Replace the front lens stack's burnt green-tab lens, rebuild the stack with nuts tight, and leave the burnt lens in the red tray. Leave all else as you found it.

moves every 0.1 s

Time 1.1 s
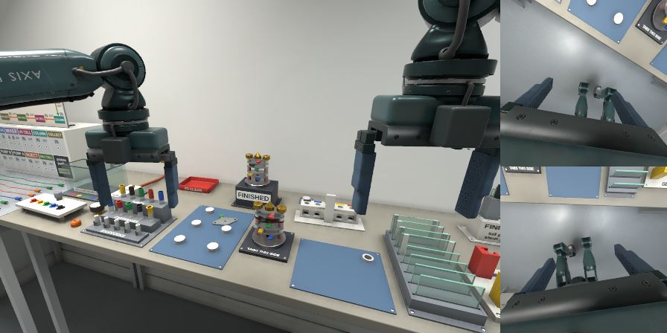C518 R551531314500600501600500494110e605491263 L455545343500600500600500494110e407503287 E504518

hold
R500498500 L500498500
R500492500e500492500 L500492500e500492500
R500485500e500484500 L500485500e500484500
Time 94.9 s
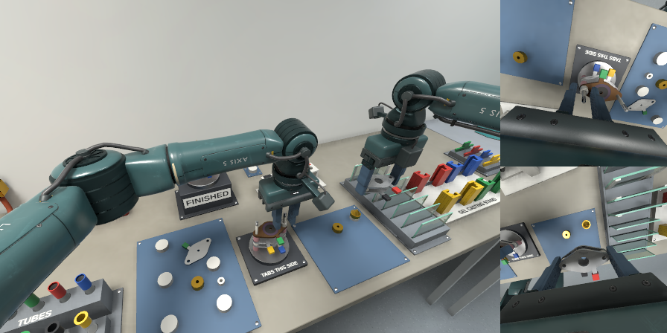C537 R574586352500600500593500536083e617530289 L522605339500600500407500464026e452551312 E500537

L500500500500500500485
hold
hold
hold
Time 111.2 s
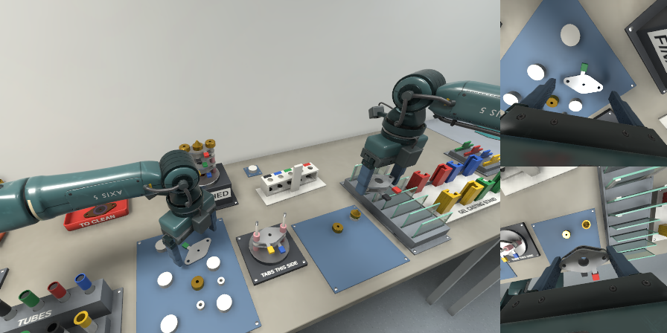C537 R574586352500600500593500536083e617530289 L472618334500600501555500583100e406556299 E500537

L500509500
L501510500
L501512500
L500511500
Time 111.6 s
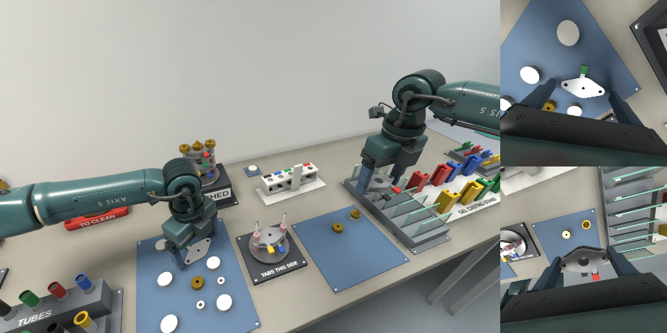C537 R574586352500600500593500536083e617530289 L472622334500600500556500583100e406558299 E500537

L499508500
L500504500
hold
L501500500500500500474
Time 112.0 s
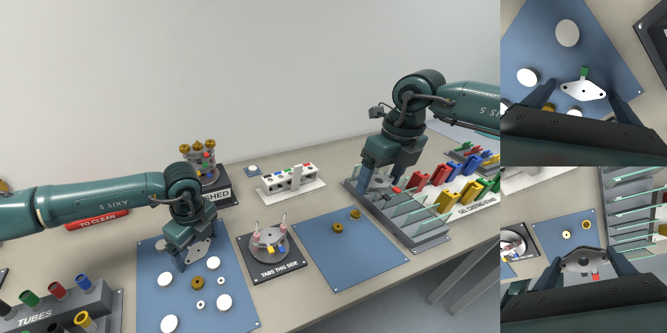C537 R574586352500600500593500536083e617530289 L472624334500600500556500583100e406559299 E500537

hold
L500500500
hold
hold
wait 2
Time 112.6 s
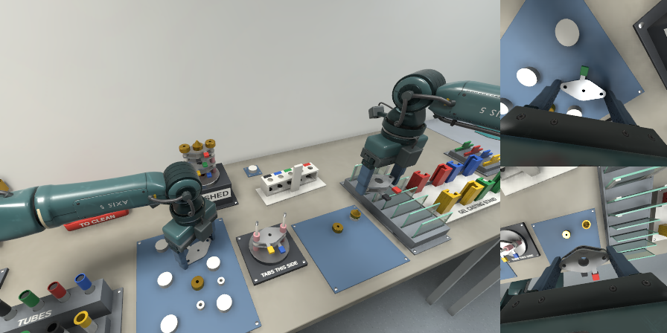C537 R574586352500600500593500536083e617530289 L472624334500600500556500583082e407559299 E500537

hold
L500496500
L500493500
L500488500
L500484500
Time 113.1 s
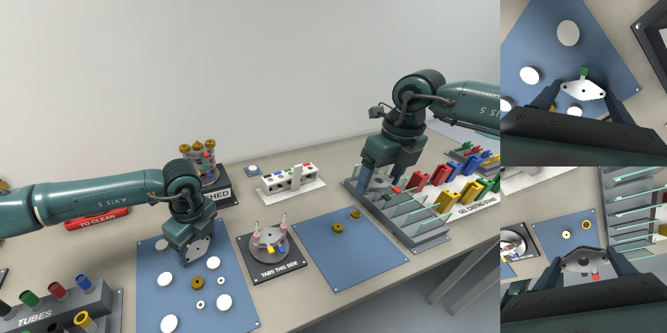C537 R574586352500600500593500536083e617530289 L472621334500600500556500583082e406558299 E500537

L500477500
L500470500499496500500
L500460500499479500500
L501454500500460500500
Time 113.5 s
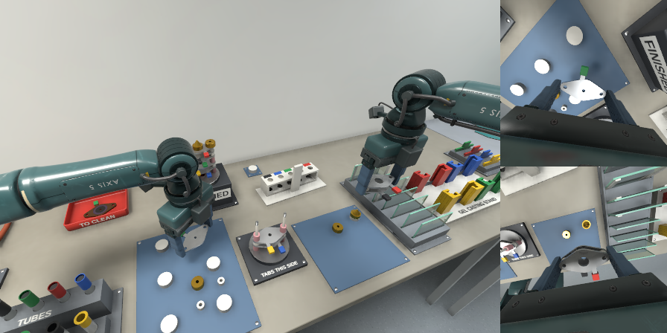C537 R574586352500600500593500536083e617530289 L472609334500600500545500589082e406553300 E500537

L506453500500447500500
L513456500500442499500
L525465501500440500500
L537476502500440500500
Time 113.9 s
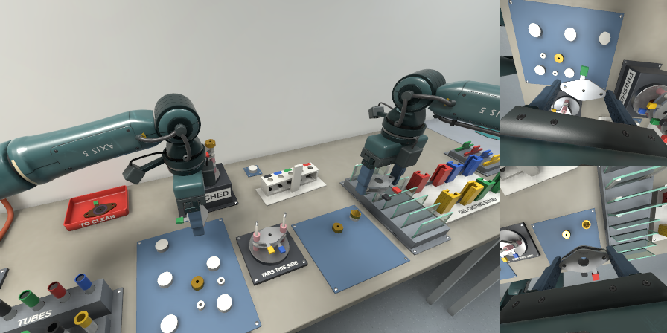C537 R574586352500600500593500536083e617530289 L478591334500600500466500594082e410546304 E500537

L545488502500440500500
L547495502500439499500
L548499502500439499500
L548500502500440500500
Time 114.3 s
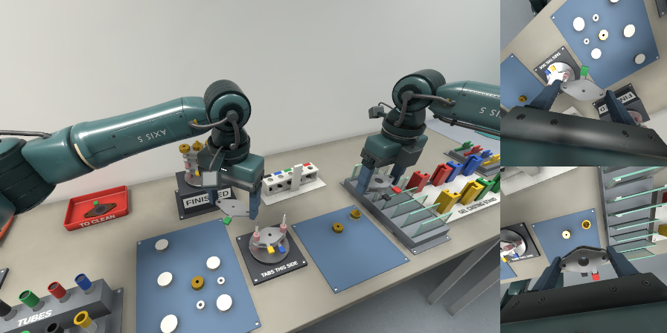C537 R574586352500600500593500536083e617530289 L497587335500600500406500534082e428545310 E500537

L546504502500442500500
L541508502500447500500
L527513501500467499500
L512516500501487499500
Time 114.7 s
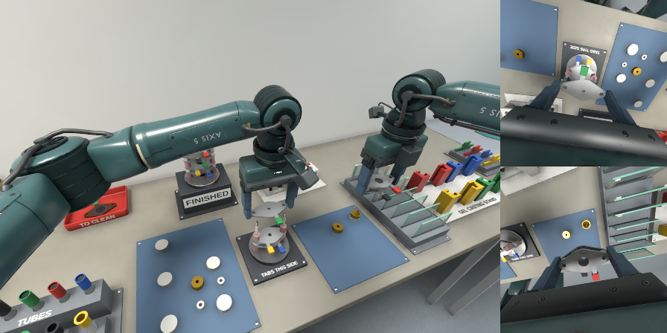C537 R574586352500600500593500536083e617530289 L514591336499600499406499466082e444547313 E500537

L502512500
L500505500500500500500
hold
L500499500
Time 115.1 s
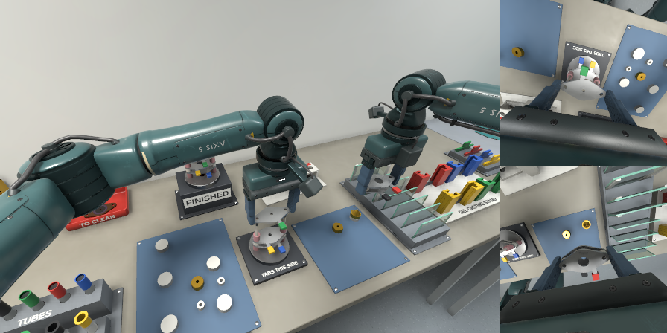C537 R574586352500600500593500536083e617530289 L515594336500600500407500464082e444548312 E500537

hold
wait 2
L500502500500501500500
L500504500
L500506500
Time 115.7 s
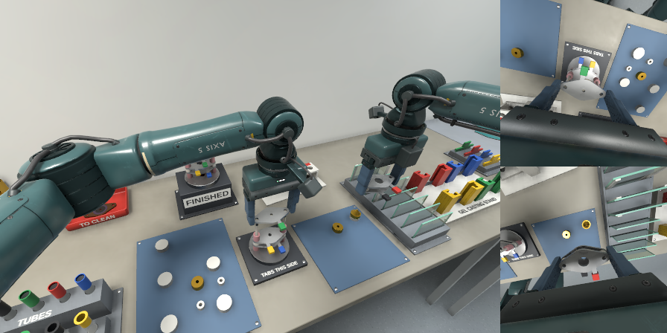C537 R574586352500600500593500536083e617530289 L515594336500600500406500465082e444549312 E500537

L500505500
L500504500
hold
L499501501
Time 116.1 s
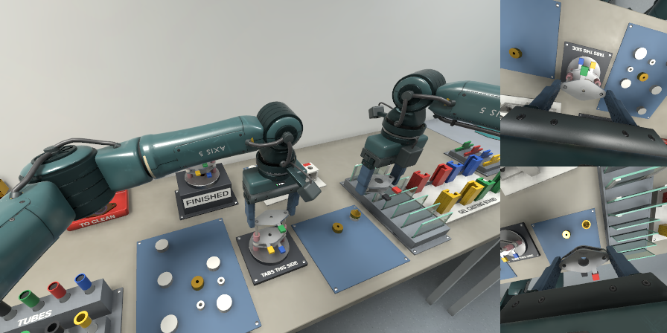C537 R574586352500600500593500536083e617530289 L515596336500600500406500465082e444550312 E500537

L499500502
hold
hold
L499504500
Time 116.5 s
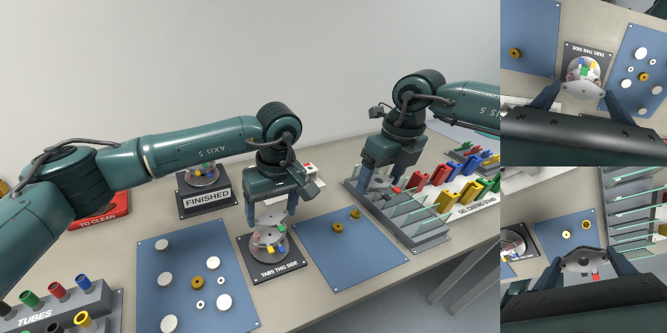C537 R574586352500600500593500536083e617530289 L514596336500600500406500465082e444550312 E500537

L500507499
L500508499
L500505500
L500504500
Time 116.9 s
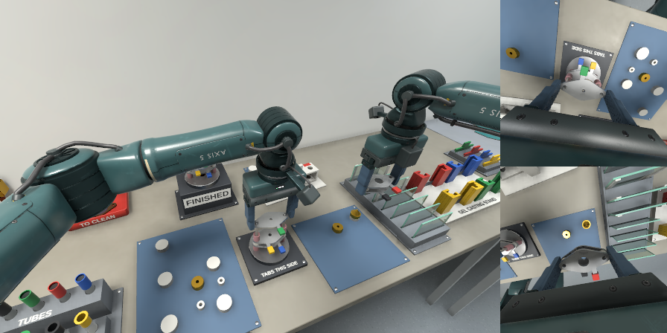C537 R574586352500600501593500536083e617530290 L514598336499600500406499465082e444551312 E500537

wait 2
L500503498
L500502498
L501502498
L502502499
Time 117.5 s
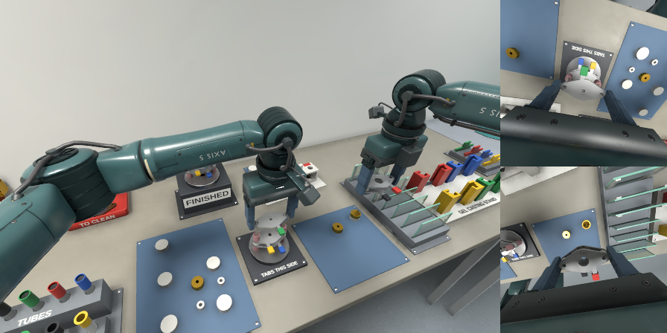C537 R574586352500600500593500536083e617530289 L514598336499600500406500465082e444550312 E500537

L502502500
L500500502
hold
L498499501
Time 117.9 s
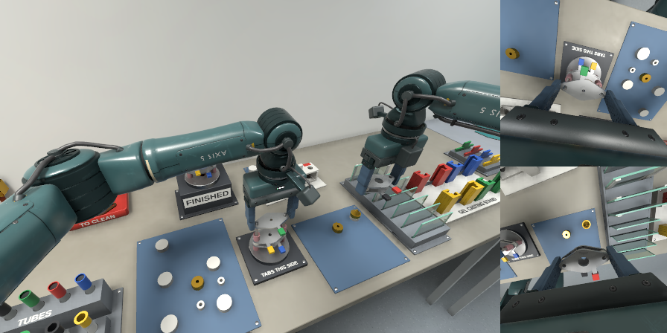C537 R574586352500600500593500536083e617530289 L515599336500600500406500465082e444551312 E500537

L498499500
L498500499
L499500499
L500500499
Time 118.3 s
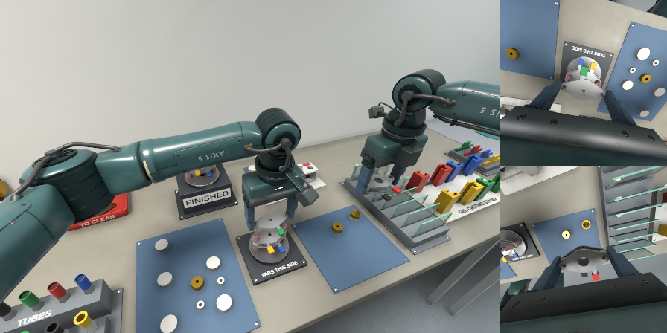C537 R574586352500600500593500536083e617530289 L514599336500600500406500465082e443551312 E500537

hold
L500501500
hold
hold
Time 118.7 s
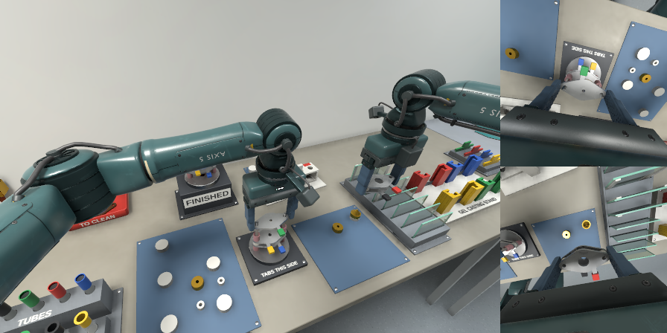C537 R574586352500600500593500536083e617530289 L514599336500600500406500465082e444551312 E500537

hold
L500508500
L500517500
L500518500
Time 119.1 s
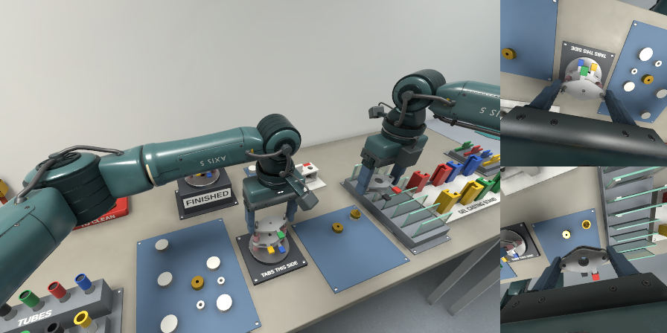C537 R574586352500600500593500536083e617530289 L514603336500600500406500465082e444553312 E500537

L500512500500500500512
L500506500
hold
hold
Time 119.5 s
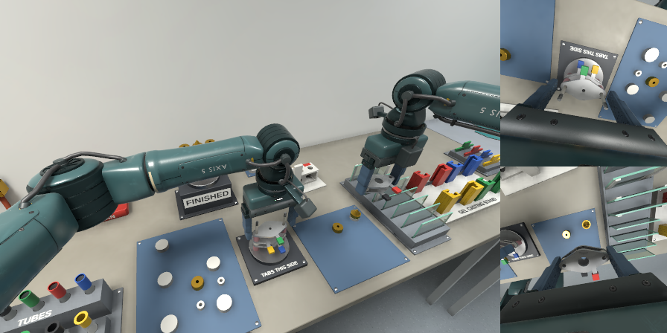C537 R574586352500600500593500536083e617530289 L514606336500600500406500465094e444554311 E500537

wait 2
L500494500
L500486500
L500479500
L500474500
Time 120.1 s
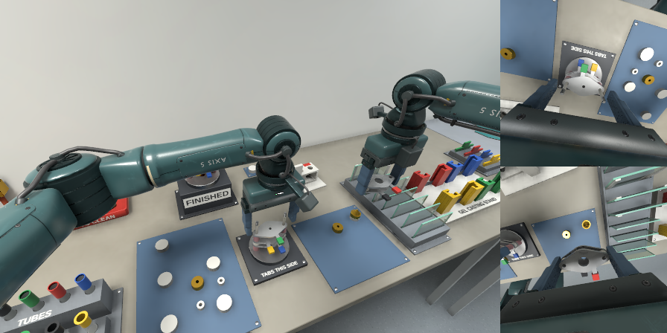C537 R574586352500600500593500536083e617530289 L514601336500600500406500465094e444552312 E500537

L500472499
L498473498500500500460
L490478490500500500460
L479484481500500500460
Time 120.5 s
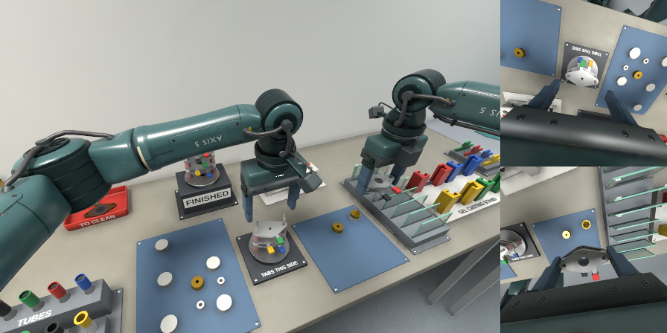C537 R574586352500600500593500536083e617530289 L513590335500600500406500465081e442547312 E500537

L468493472500500500460e461491496
L461499465500500500460e455490493
L459502461500500500463e452496489
L458504461e455502486
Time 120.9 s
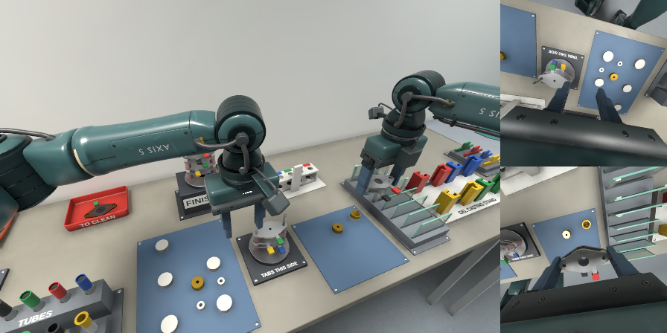C537 R574586352500600500593500536083e617530289 L498589321500600501406500465045e424544310 E500537

L459509462
L461517464
L468530470
L477543479
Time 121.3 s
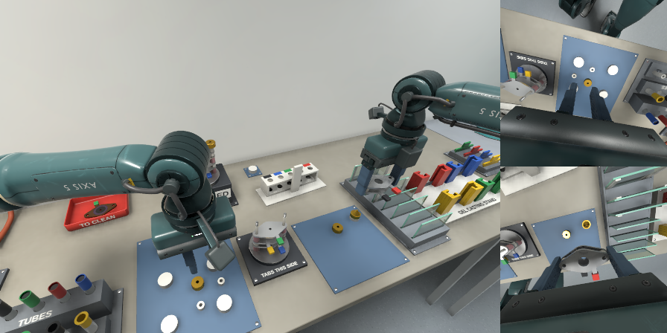C537 R574586352500600500593500536083e617530290 L482596306500600501406501465026e408549302 E500537

L488550488
L495550495
L499540499
L500526500
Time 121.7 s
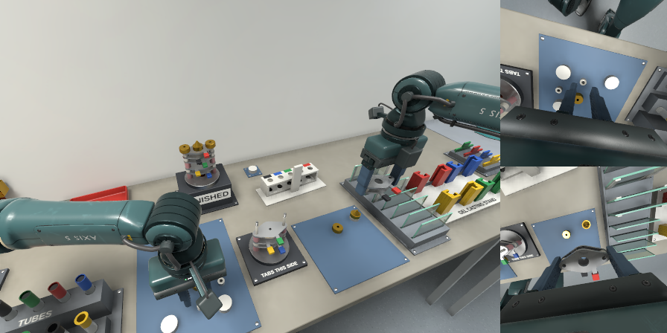C537 R574586352500600500593500536083e617530289 L479615303500600500406500465026e404559297 E500537

L500513500
hold
hold
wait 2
L501506500
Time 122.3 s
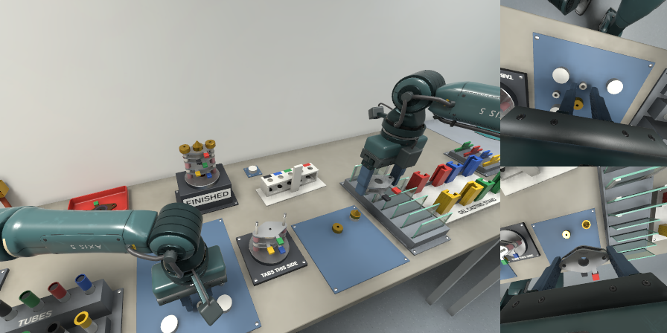C537 R574586352500600500593500536083e617530289 L479619303500600500406500465026e404560297 E500537

L501512501
L500513500
L500509500
L500505500
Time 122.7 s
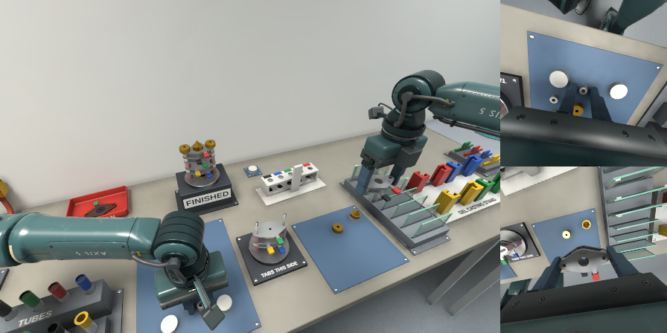C537 R574586352500600500593500536083e617530289 L479623303500600500406500465026e404563296 E500537

hold
hold
L500500500500500500483
hold
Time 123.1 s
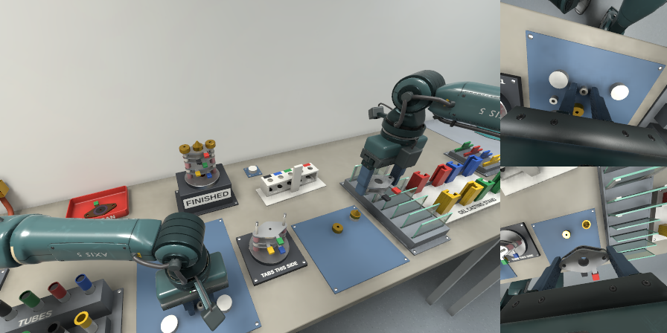C537 R574586352500600500593500536083e617530289 L479624303500600500406500465022e405563296 E500537

hold
hold
hold
hold
L500488500
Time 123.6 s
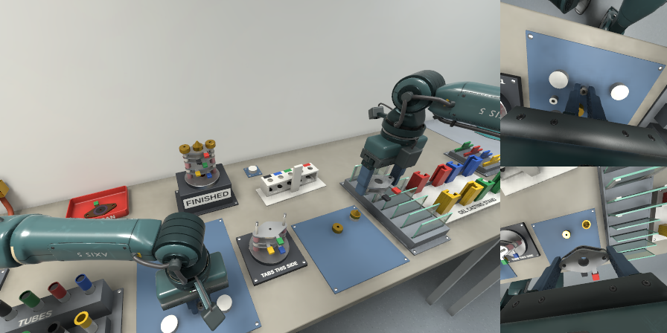C537 R574586352500600500593500536083e617530289 L479624303500600500406500465014e405563296 E500537

L500474500
L499459500e500476507
L500451500
L502446501
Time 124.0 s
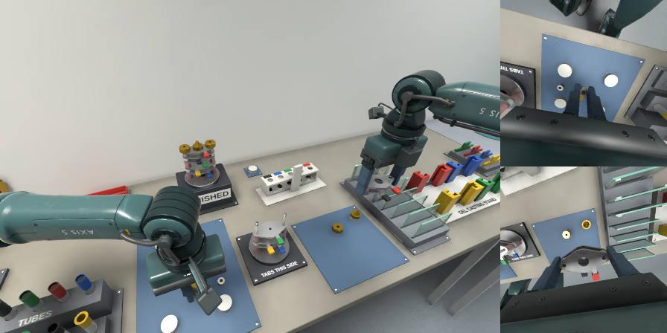C537 R574586352500600500593500536083e617530289 L479608303500600501406500465014e404555299 E500537

L506448504
L517456513
L528467523
L536481530
